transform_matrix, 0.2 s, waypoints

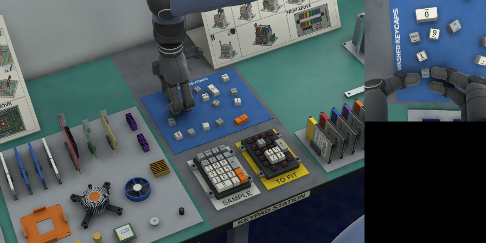R 871 144 860, 0 0 -100, -100 -9 0, 19, tips 0 -22 159, 15 20 160, -15 19 160. Camera -237 438 1964, 67 -19 -72, -31 -95 -3
matrix: 0.088 -0.996 0.000 0.871 -0.996 -0.088 0.000 0.144 0.000 0.000 -1.000 0.860; gripper: 0.019; thumb: 0.000 -0.022 0.159; index: 0.015 0.020 0.160; middle: -0.015 0.019 0.160

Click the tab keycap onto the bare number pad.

matrix: 0.087 -0.996 0.002 0.871 -0.996 -0.087 0.000 0.144 0.000 -0.002 -1.000 0.860; gripper: 0.017; thumb: 0.000 -0.019 0.159; index: 0.015 0.017 0.160; middle: -0.015 0.017 0.160
